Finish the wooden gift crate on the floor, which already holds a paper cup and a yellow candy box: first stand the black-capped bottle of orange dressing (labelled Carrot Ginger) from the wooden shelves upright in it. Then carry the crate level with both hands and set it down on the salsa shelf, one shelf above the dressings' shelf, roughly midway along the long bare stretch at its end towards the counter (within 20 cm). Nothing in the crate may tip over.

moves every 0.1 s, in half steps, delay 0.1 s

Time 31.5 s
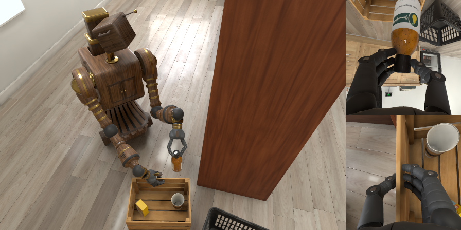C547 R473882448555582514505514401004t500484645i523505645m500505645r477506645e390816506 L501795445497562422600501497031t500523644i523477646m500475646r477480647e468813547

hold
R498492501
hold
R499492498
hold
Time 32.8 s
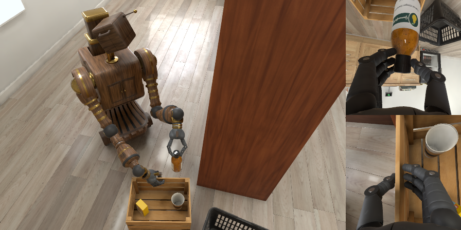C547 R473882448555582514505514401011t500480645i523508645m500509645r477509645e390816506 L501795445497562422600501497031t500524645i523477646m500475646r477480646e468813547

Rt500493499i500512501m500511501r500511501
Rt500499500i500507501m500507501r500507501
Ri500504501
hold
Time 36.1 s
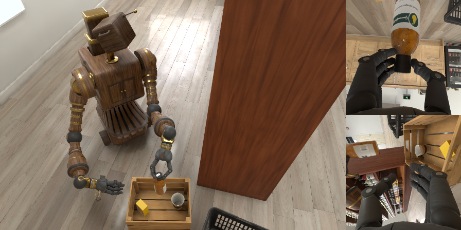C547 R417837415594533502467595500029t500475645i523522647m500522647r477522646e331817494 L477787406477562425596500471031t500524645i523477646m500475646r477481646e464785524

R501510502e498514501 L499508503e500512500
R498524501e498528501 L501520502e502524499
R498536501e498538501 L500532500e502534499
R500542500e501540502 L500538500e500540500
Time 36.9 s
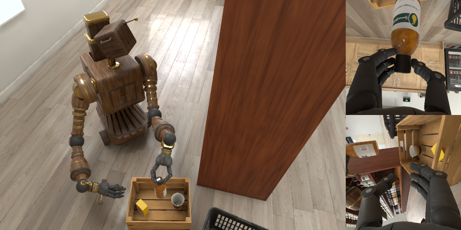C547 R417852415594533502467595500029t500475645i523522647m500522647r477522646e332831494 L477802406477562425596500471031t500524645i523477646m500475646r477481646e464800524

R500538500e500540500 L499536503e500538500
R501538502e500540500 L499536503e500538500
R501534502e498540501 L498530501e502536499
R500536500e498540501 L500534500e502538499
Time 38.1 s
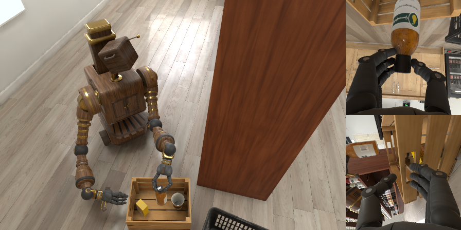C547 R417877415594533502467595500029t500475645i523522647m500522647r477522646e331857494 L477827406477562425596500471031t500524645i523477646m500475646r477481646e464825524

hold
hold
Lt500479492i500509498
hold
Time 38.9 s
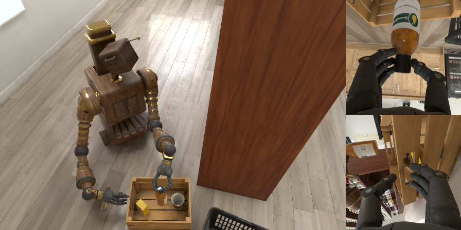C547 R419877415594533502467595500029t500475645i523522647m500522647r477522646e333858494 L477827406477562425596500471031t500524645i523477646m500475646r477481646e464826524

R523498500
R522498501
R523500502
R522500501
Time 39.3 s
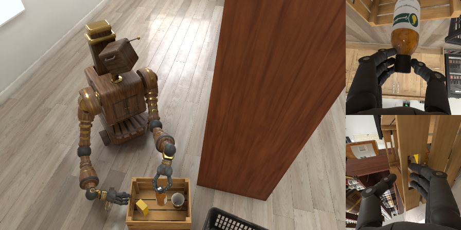C547 R423877415594533502467595500029t500475645i523522647m500522647r477522646e336858493 L477827406477562425596500471031t500524645i523477646m500475646r477481646e464826524

R519498500
hold
hold
hold
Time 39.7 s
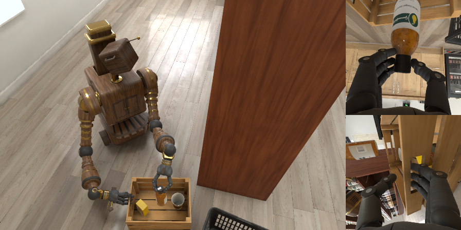C547 R426877415594533502467594500029t500475645i523522646m500522647r477522646e339859493 L477827406477562425596500471031t500524645i523477646m500475646r477481646e464826524

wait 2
Ri500501500
Rt500504500i500497500m500497500r500498500
R503498501t500505500i500496500m500495500r500496500
Rt500505500i500496500
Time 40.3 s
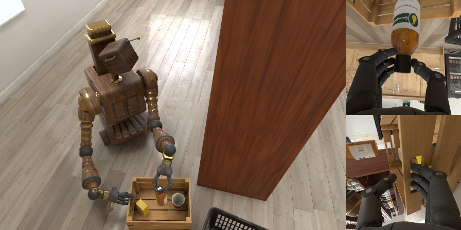C547 R426877415594533502467594500028t500476645i523521646m500522647r477522646e339859493 L477827406477562425596500471031t500524645i523477646m500475646r477481646e464826524

Rt500505500i500496500m500495500r500496500
R502498499t500505500i500495500m500495500r500496500
Rt500505500m500495500r500496500
R503496501t500505500i500495500m500495500r500496500
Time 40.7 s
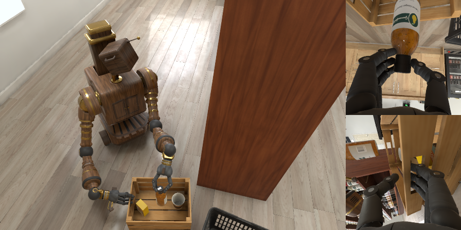C547 R427877415594533502467595500016t500482645i523516646m500515647r477517646e340859493 L477827406477562425596500471031t500524645i523477646m500475646r477481646e464826524

Rt500505500i500495500m500495500r500496500
Rt500505500i500495500m500495500r500496500
R502498499t500505500i500495500m500499500r500496500
R503496501t500505500i500495500r500500501
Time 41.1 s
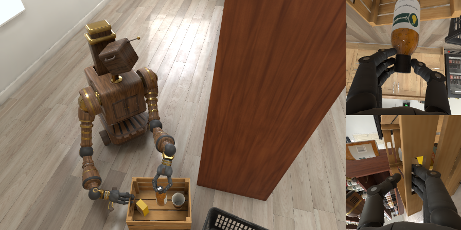C547 R427877415594533502467594500006t500487645i523511647m500511647r477513646e340859493 L477827406477562425596500471031t500524645i523477646m500475646r477481646e464826524

R502488503t500505500i500495500r500501500
R500482507499502498500t500501500i500499500m500499500r500499500
R500484519499506498500t500505497i500496498m500495498r500495498
R502486534498510501500t500511494i500491496m500490497r500490497
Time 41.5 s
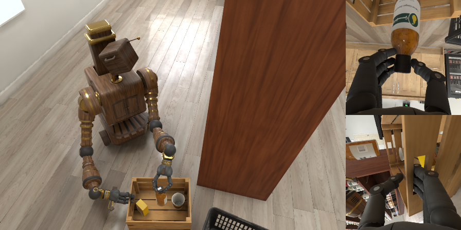C547 R428876416595532501468595500005t500491645i523512648m500514648r477515647e339860495 L477827406477562425596500471031t500524645i523477646m500475646r477481646e464826524

R503488547498512501500t500518489i500485493m500485494r500486494
R504488556499512498500t500517490i500485493m500485494r500486494
R508488559499514498500t500512493i500487495m500487495r500489496
R511488559500516500500t500504498i500493498m500490496r500495499
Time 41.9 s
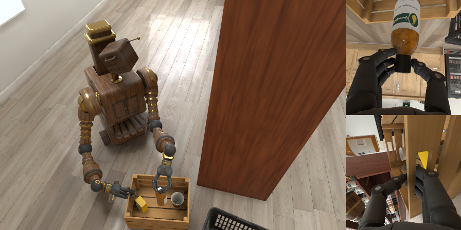C547 R428876426594533492467595503000t500500640i523506645m500511647r477507644e332865508 L477827406477562425596500471031t500524645i523477646m500475646r477481646e464826524

R512490558500514500500t500497501i500498500m500494498r500500501
R514490553499512498500t500492503i500501501m500498499r500503502
R513492544499512498500r500502501
R511496533500510500500t500495502
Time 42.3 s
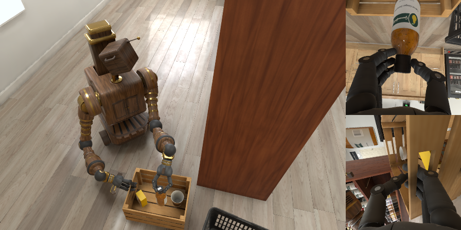C547 R430875438593533482468595506000t500496642i523509647m500511647r477510646e330869521 L477827406477562425596500471031t500524645i523477646m500475646r477481646e464826524

R508500521t500504498i500493497m500494498r500495498
R506506510t500513493i500488495m500489496r500490496
R503506505t500518490i500486494m500487495r500489495
Rt500514493i500491497m500490496r500492497
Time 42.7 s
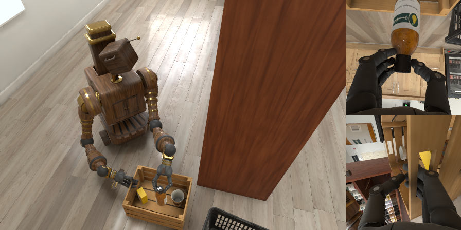C547 R431877441592533480468595507000t500497641i523504645m500509646r477506644e331870524 L477827406477562425596500471031t500524645i523477646m500475646r477481646e464826524

Rt500505497i500498499m500493497r500499500
Rt500498501i500502502m500495499r500504502
Rt500492503i500505503m500498500r500506503 L498496501
R500498500i500504502r500505502 L497510499500504500500
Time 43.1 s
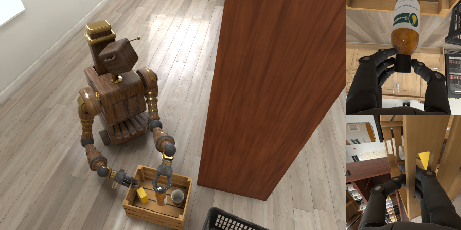C547 R431877441592533480468595507000t500498641i523502644m500511647r477504644e331870524 L477827406477562425596500472031t500524645i523477646m500475646r477481646e464826524

R500502500 L495528496500508500500
R500506500t500504497i500497498m500495497r500499499 L493550493500512500500
R500504500t500514493i500492496m500491496r500493497 L489568493500514500500
R497504499t500518490i500490496m500489495r500491496 L491580494500512500500
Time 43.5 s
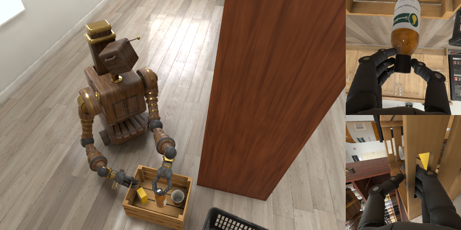C547 R432877441592533479468595507000t500493643i523506646m500509647r477508646e332870525 L476834405473562427594500466031t500524645i523477646m500475646r477481646e465826524

R496502498t500514492i500493497m500491496r500493497 L492584495
R496500498t500506497i500500501m500493497r500500501 L496588498
R496498498t500498501i500506503m500496499r500506503 L498590501499496498500
R496498498500502500500t500492503i500509504m500499500r500509504 L499588503499492498500
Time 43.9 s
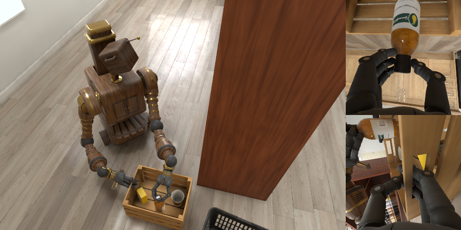C547 R431878441592533480468594507000t500499640i523498643m500510647r477501643e331870524 L474857403470562428592500461031t500524645i523477646m500475646r477481646e466831527

R495498496 L499590503500492500500
R495500496i500504501r500504501 L501586502498494501500
Rt500505498i500498499m500495498r500498499 L501578502500494500500
R496498498t500514493i500492497m500491497r500493497 L498560501500494500500
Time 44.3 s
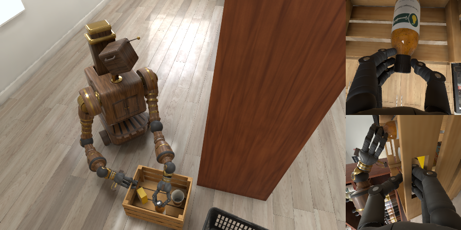C547 R430878440592533479468594508000t500492643i523506646m500510647r477508646e330870524 L474878404473562426594500466031t500524645i523477646m500475646r477481646e466833528

R496498498t500499502i500499501m500497501r500497501 L500540500
Rt500497503m500497501r500498502 L501526502
R499498498t500497503i500503502r500500502 L501516502
R499498498499502498500t500501499i500499499m500497498r500499499 L500506500
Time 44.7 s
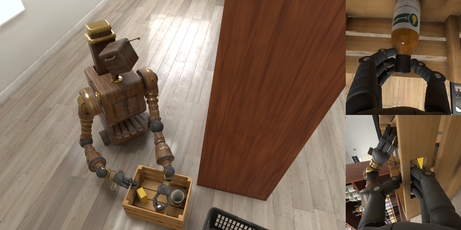C547 R430878440592533479468594508000t500493644i523503646m500508648r477505647e329870524 L474887404475562426595500468031t500524645i523477646m500475646r477481646e467832528

Rt500511494i500493497m500492496r500494497
R498500501500500500500t500519489i500489495m500488494r500490495
Rt500514492i500493497m500489495r500493497
Rt500506497i500498500m500493497r500499500 L500498500500500500500
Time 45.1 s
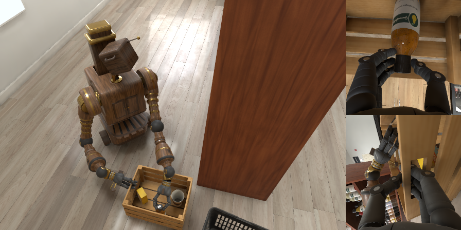C547 R429878440592532478469595508000t500497642i523497644m500509647r477499644e329870524 L474887403475562426595500468031t500524645i523477646m500475646r477481646e467831527

Rt500497501i500503502m500495498r500505502
Rt500495502i500505503m500497499r500506503
Rr500505502
Ri500503501 L500496500
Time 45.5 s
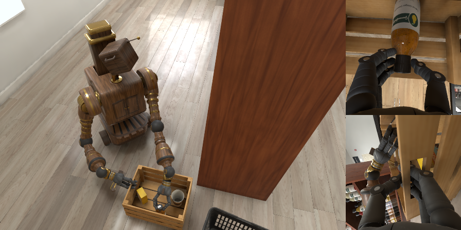C547 R429878440592532478469595508000t500495643i523499645m500509647r477501645e329870524 L474887403475562426595501468031t500524645i523477646m500475646r477481646e467831527

Rt500499500
Rm500497499
hold
Rt500501500
hold
Rm500497499
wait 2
L500498500t500487496i500505499m500510497r500506498
Lt500498500i500501500m500502500r500501500
Rt500502500m500496499 Lt500501500i500499500m500499500r500499500
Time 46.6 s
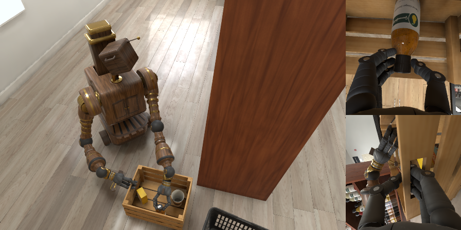C547 R429878440592532478469595508000t500493643i523502646m500508647r477504646e329870524 L474887403475562426595500468031t500524645i523477646m500475646r477481646e467831527

Lt500502500i500497500m500497500r500497500
Lt500503500i500496500m500496500r500496500
Lt500506500i500493500m500494500r500491500
Lt500510499i500491500m500492500r500487500
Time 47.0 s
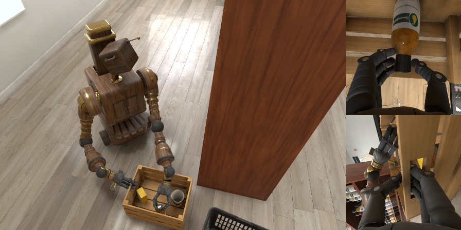C547 R429878440592532478469595508000t500493644i523502646m500508648r477504646e329870524 L474886403475562426595500468038t500528645i523474646m500472646r477477647e467831527

Lt500511499m500495500
Lt500507499r500493500
Lt500502500
L501496502
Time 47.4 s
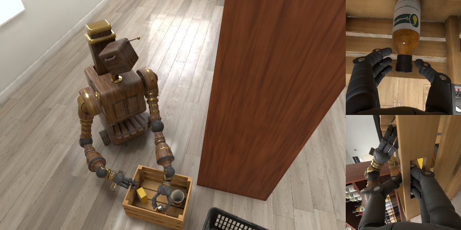C547 R429878440592532478469595508000t500494644i523502646m500508648r477504646e329870524 L474887403475562426595500468053t500537645i523466646m500466646r477466647e467831527

L500486504
L501470509
L503452512
L507436515
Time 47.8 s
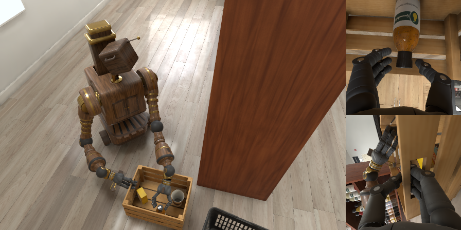C547 R429878440592532478469595508000t500494644i523502646m500508648r477504646e329870524 L474882405475562426595500468053t500536645i523466646m500466646r477466647e465836530

L513422518
L519418519
L520424518
L517438516
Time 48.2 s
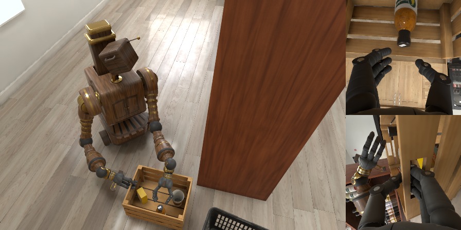C547 R429878440592532478469595508000t500494644i523502646m500508648r477504646e329870524 L477867408475562425595500469052t500536645i523466646m500466646r477466647e463839532

L511454510
L506472506
L503488501
hold
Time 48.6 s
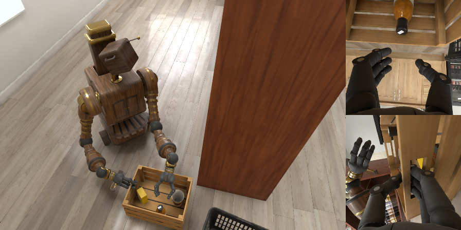C547 R429878440592532478469595508000t500494644i523502646m500508648r477504646e329870524 L480856411475562426595500468052t500536645i523466646m500466646r477466647e464839532

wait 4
L500500500
hold
hold
L512504504501490506500t500498500i500502500m500502500r500503500
